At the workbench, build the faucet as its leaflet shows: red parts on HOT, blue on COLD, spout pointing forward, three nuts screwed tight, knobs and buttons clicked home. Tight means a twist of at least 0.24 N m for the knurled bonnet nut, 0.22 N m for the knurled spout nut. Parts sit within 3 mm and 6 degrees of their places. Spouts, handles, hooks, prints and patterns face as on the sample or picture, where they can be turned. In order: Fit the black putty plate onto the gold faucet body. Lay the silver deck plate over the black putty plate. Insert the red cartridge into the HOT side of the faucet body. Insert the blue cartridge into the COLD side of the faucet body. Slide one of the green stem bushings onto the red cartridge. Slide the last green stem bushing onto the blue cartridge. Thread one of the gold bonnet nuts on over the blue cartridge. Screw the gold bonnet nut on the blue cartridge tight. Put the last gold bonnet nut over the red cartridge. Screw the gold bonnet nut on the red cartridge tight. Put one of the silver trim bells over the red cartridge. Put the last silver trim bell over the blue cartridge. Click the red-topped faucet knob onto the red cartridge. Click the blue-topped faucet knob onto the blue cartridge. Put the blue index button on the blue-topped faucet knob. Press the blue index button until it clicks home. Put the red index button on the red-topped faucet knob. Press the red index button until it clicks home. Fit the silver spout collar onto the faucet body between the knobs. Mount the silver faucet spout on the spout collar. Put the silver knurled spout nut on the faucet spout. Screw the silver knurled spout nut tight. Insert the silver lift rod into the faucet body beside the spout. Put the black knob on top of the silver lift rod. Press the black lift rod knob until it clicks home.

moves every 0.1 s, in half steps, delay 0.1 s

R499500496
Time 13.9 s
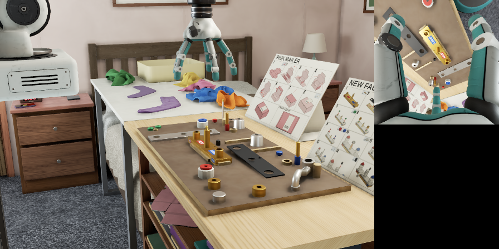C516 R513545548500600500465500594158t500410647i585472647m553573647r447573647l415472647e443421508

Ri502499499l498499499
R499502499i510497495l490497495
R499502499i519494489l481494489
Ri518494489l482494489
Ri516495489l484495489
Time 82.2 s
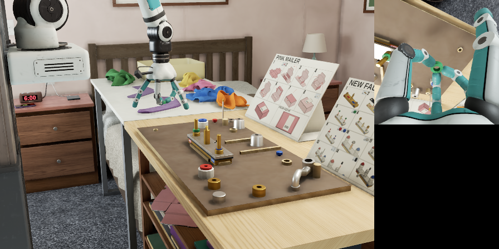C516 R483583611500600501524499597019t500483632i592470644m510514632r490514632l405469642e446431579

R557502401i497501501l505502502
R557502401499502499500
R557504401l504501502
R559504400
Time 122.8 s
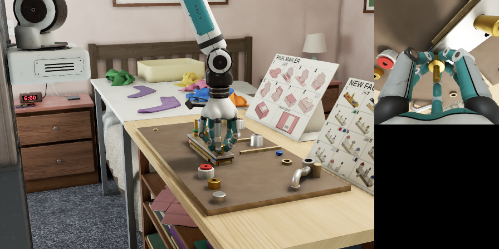C516 R525600544500600500600500501026t500479646i519492647m513516647r489519646l480495646e476449544

R499500499500562500500t500516491i477510485m484483486r510479487l520504488
R499500499500562500500t500517490i476511484m483482485r510478486l522503487
R499500499500550500500m482483486r508477487l522501488
R499500499500534500500i478514485m480485486r507476487l522499488
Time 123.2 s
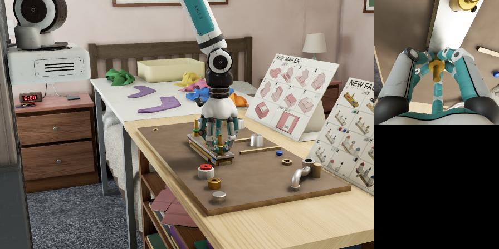C516 R525600544500600500590500457026t500479646i518489646m516513646r492520646l479498645e476449544

R499500499499526499500i479516485m478487486r505475487l523497488
R499500499499522499500i479517485l523495488
R499500499500522500500
R500500500500522500500i480519485m476488486r504475487l523494488
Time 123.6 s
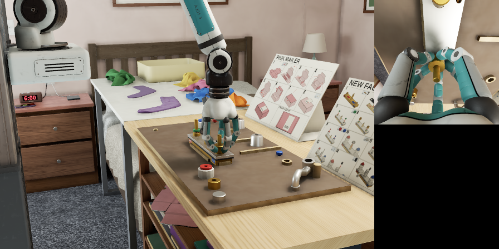C516 R525600544500600500582500442026t500479646i518489646m516513646r492519646l479498645e476449544

R500500500500524500500m476489486r504474487l524493488
R499500499500524500500
R499500499500524500500i481520485m475489485r503474486l524491487
R499500499500524500500
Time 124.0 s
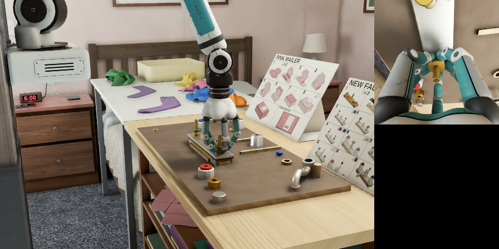C516 R525600544500600500572500431025t500479646i517489646m516513646r491519646l479497645e476449544

R499502499500498500500t501517491i481522485m474490486r502473486l525490487
hold
Rt501517491i482523485m474491486l526489487
hold
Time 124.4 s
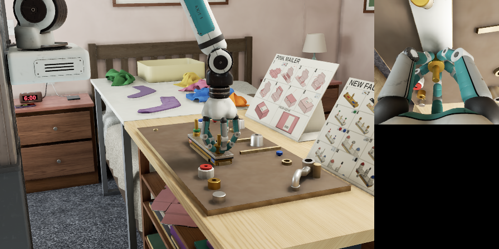C516 R525600544499600500573500431025t500479646i518491646m514514646r489518646l479495646e476449544

hold
R499500499t501515492i481516487m481488488r503477488l523497488
R499498499t500506497i492506496m492495496r503491496l509499496
Rt500499500i500499500m500501500r501500500l500499500
R499496499i501500500m500501500r499500500l500499500
R499486499r499500500l500498500
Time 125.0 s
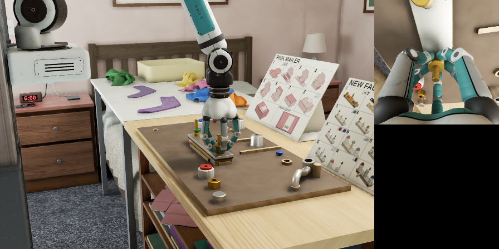C516 R525600544499600500572500431028t500477647i518488647m516514646r490520647l477496646e476449544

R499470499500504500500t500500499i501502499m499501499r498500499l500499499
R499444496500508500500t500498499i502501499m500502499r498501499l499499499
R496424490500512500500t500494499i507499499m503506499r496504499l495497499
R492416472500516500500t500492500i510499500m504509500r494505500l493496500
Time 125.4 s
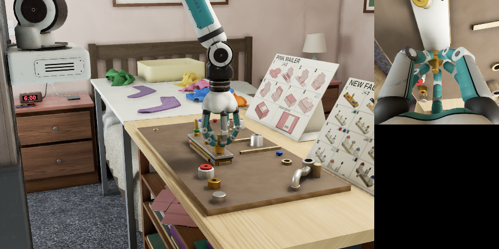C516 R525591544500600500569500428031t500476646i520490646m515516645r488520646l476495646e470441544

R489422449500518500500m503508501l495497501
R485460422500518500500i505501501r497503501l497498501
R484504404500518500500r498501501
R484540401500518500500
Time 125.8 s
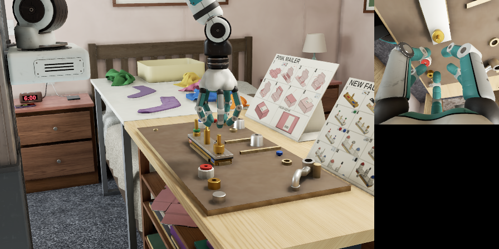C516 R523579531500600500559500419045t500469646i529490646m518524646r483525646l471491646e463435536

R485556408500518500500
R484564412500518500500
R485564414499518499500
R485562419499516499500
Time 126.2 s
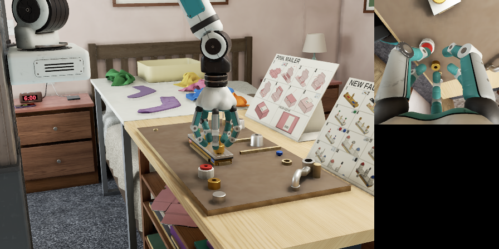C516 R520592509500600501546501411046t500469646i530490647m518525646r482525647l471491646e469444524

R486556432499514499500
R489544452500510500500
R493530473500506500500
R496514490
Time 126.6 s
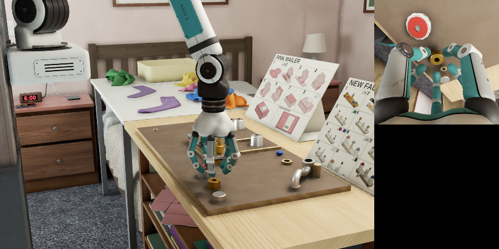C516 R518601499500600501539501408046t500469646i530490647m518525646r481525647l471491646e472451516

R499504499
hold
hold
hold
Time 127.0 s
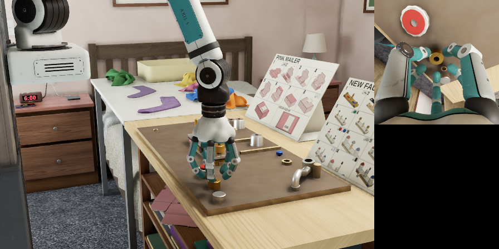C516 R518602498500600501539501408046t500469646i530490647m518525646r481525647l471491646e472451516

hold
R496500501
hold
R497500503
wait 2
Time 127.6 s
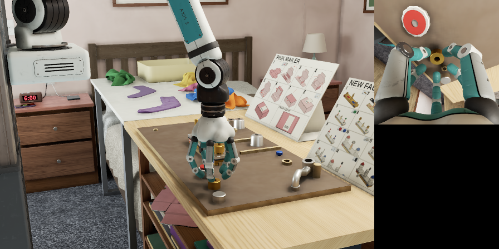C516 R518602498500600501539501408046t500469646i530490647m518525646r481525647l471491646e472451516

hold
R499508499
R499516499
R499522499497500500500
R500524500
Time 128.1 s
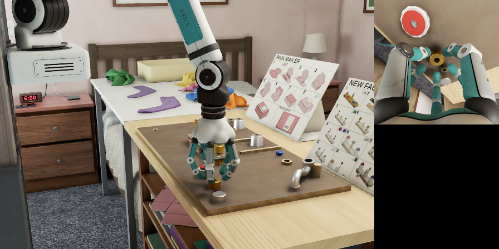C516 R518604498500600500539500408046t500469646i530490647m518525646r481525647l471491646e473453516

R499524501
R497520500
hold
hold
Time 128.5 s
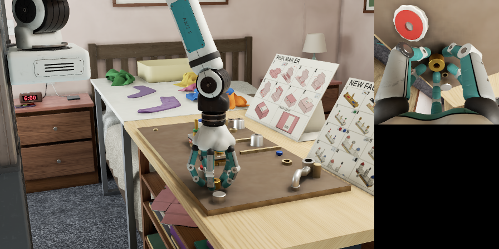C516 R518608498500600499539499408046t500469646i530490647m518525646r481525647l471491646e475456515

hold
Rt500503501i496501500m498498501r502497500l503500501
Rt500504501i495502500m497497501r503496500l504501501
R499500501t500504500i495502500m497496500r503496500l505501500
Rt500506500i494502500m496495500r503496500l506502500
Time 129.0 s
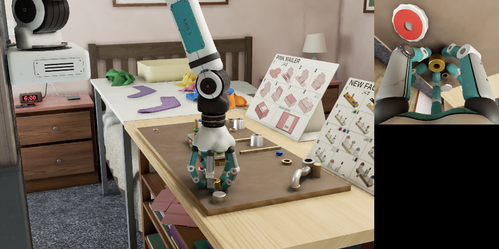C516 R518608498500600499539499408041t500472647i526491647m517523647r483523647l473491647e475456515

Rt500506500i494502500m496495500r503496500l506502500
Rt500505500i494502500m497495500r503496500l506502500
Rt500506500i494502500m496495500r504495500l506502500
Ri499500499m499499499l502501499
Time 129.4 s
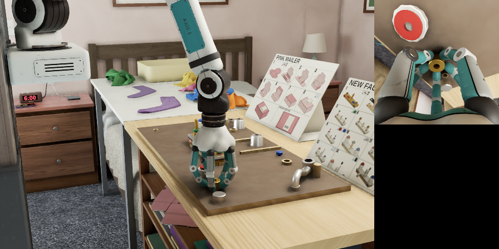C516 R518608498500600499539499408030t500477647i521493648m513518648r486519647l478493648e475456516

Rt500504498i494502497m496495497r503496497l506502497
Rt500507495i488504493m493490493r506491493l512504493
Rt500511493i482506490m489485490r509486490l517505490
hold
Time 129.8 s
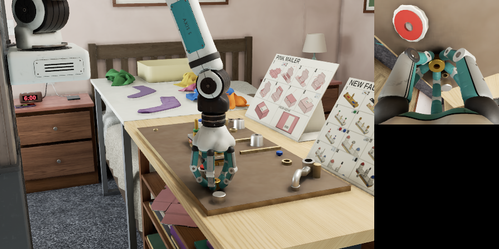C516 R518608498500600499539499408027t500479647i520493647m513518647r487518646l479493647e475456516

R499496501r509487492
R499484501500496500500t500510495m491486492l515506492
R497466508500488500500
R497444520500478500500
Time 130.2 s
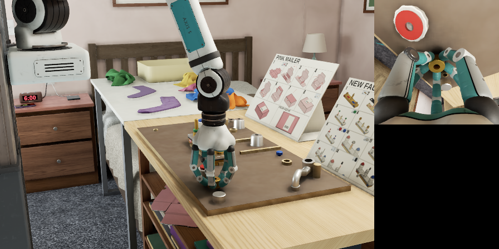C516 R518605499500600499543500410026t500479646i520493647m513517647r488517646l480493647e474453517

R494434540500470500500
R494438562500464500500
R491450579500462500500
R489462589500462500500
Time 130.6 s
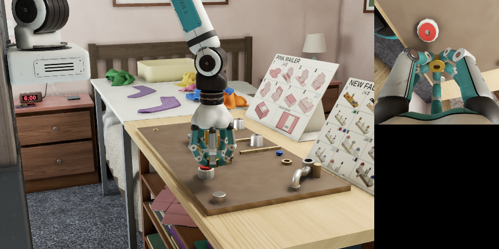C516 R517593508500600499561499421026t500479646i520493647m513517647r488518646l480493647e468442525

R489472595501462501500
R491480596501462501500
R491486596501462499500
R488490596501462499500
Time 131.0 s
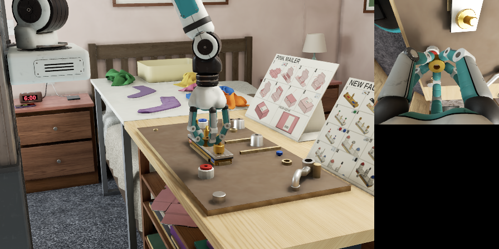C516 R515587528500600499581500441026t500479646i520493647m513517647r488518646l480493647e465437537

R489488595501462501500
R491488596501462501500i484507491r508487492
R491488596500462500500
R489490597500462500500
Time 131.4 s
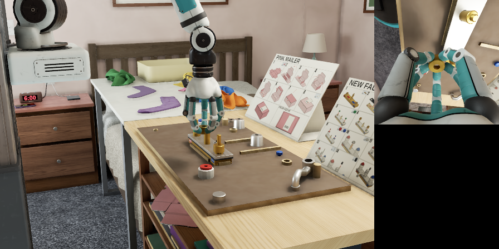C516 R513585549500600499594500466026t500479646i520493647m513517647r488518646l480493647e462434548

R488490596501462501500
R491490596503462500500
R491492596503462500500
R489494595500462500500
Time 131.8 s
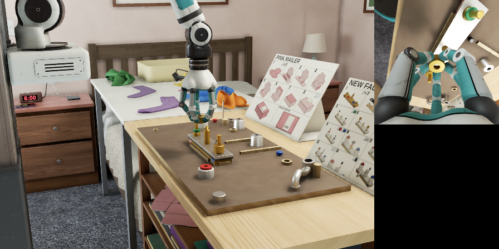C516 R511582570500600499600500494026t500479646i520493647m513517647r488517646l480493647e459433559

R491500590500462500500
R492508583503466500500
R491516562503474500500
R494522534501484501500
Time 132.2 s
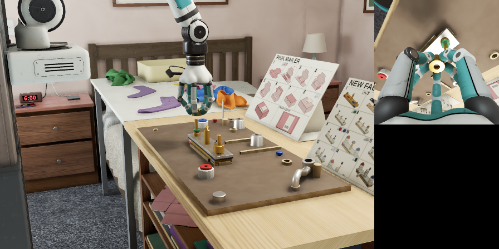C516 R509583589500600499598500520026t500479646i520493647m513517647r488517646l480493647e459435568

R498518513500492500500
hold
hold
hold
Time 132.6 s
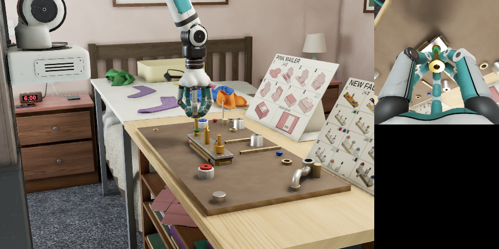C516 R509586593500600499597500525026t500479646i520493647m513517647r488517646l480493647e460437570

hold
hold
R500502494
hold
Ri484507491m491485491l515506492
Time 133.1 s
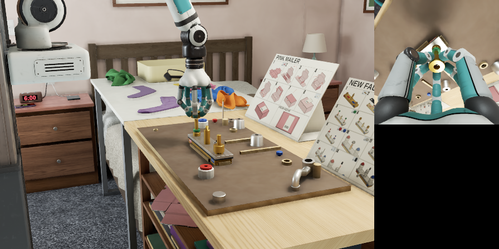C516 R509586592500600499597500525026t500479646i520493647m513517647r488517646l480493647e460437570

R500500497
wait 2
R500504497
R500508497
R499516496
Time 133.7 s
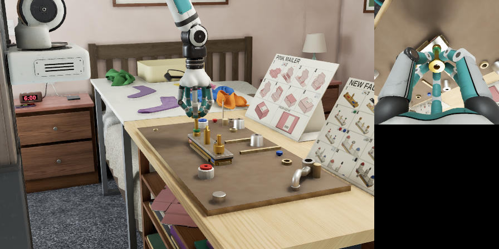C516 R509586592500600499597500525026t500479646i520493647m513517647r488517646l480493647e461438570

R499522496
R500524497
R499522499
R499518499
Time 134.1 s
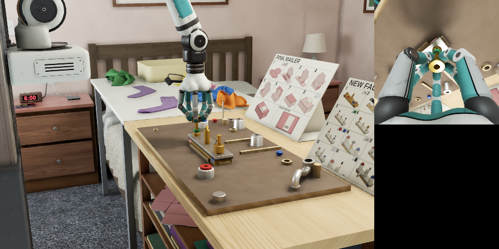C516 R509590592500600499597500525026t500479646i520493647m513517647r488517646l480493647e463440571

R497514497
Ri484508491r507487493
hold
hold
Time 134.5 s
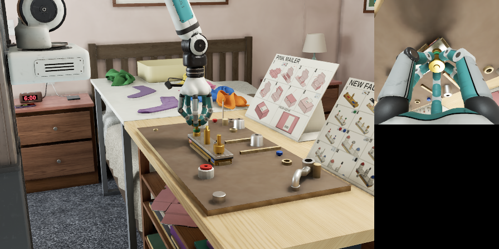C516 R509593592500600499597500525026t500479646i520494647m513517647r487517646l480493647e464442571

R500506497
R500514497
R499524499
R499528499
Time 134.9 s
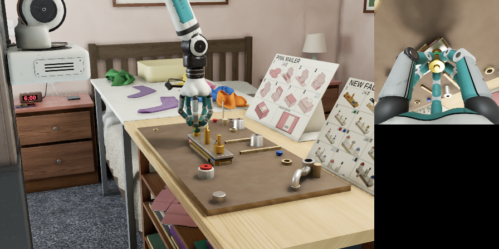C516 R509594592500600499597500525026t500479646i520494647m512517647r487517646l480493647e465443572

R499524499
R500516497
R499508496i484507491m492485491l514507492
hold
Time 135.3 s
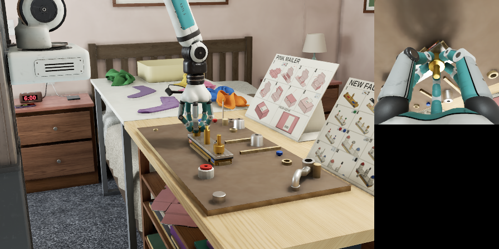C516 R509599592500600499597500525026t500479646i520494647m512517647r487517646l480493647e467446573

hold
R497502497501516501500
R497502497501534501500
R499502499500554500500
